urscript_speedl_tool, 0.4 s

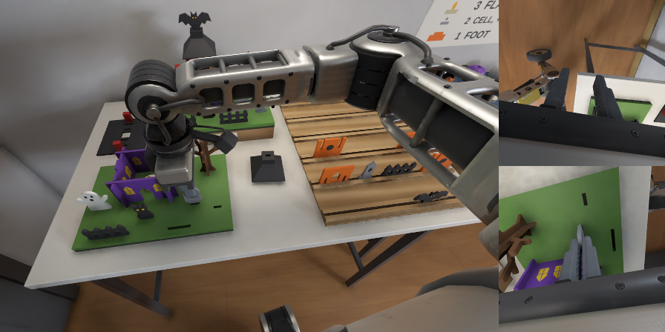R -116 366 250, 0 100 0, 15 0 -99, 4. L -468 271 84, 0 100 0, -4 0 100, 34. Base. Head -17 50. Camera 438, 0 77 64, 100 0 0

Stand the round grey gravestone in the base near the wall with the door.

speedl(in_tool([0.000, 0.000, 0.025, 0.00, 0.00, 0.00]), a=5) # right
rq_move(255) # right
speedl(in_tool([0.000, 0.000, 0.000, 0.00, 0.00, 0.00]), a=5) # left
rq_move(176) # left
set_base([0.000, 0.000, 0.000])
set_head([0.00, 0.00])
